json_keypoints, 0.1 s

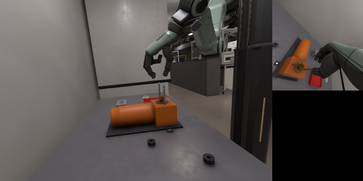R 435 429 224, 3 -34 -94, 100 8 0, 30, tips 20 32 149, 31 80 150, 8 80 150, -13 48 80. Camera 391 964 260, 27 -94 -19, -96 -26 -10
{"arm": {"points": [431.1, 470.4, 336.7, 410.0, 427.3, 224.0, 459.7, 431.1, 224.2], "thumb": [19.5, 31.6, 148.6], "index": [30.8, 80.5, 150.2], "middle": [8.5, 80.5, 150.2], "ring": [-13.4, 48.4, 80.1]}}

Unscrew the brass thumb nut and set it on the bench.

{"arm": {"points": [425.9, 473.5, 302.5, 403.9, 430.1, 190.0, 453.3, 433.7, 189.9], "thumb": [19.3, 31.2, 148.6], "index": [30.8, 79.7, 149.7], "middle": [8.5, 79.9, 149.7], "ring": [-13.4, 48.6, 79.7]}}
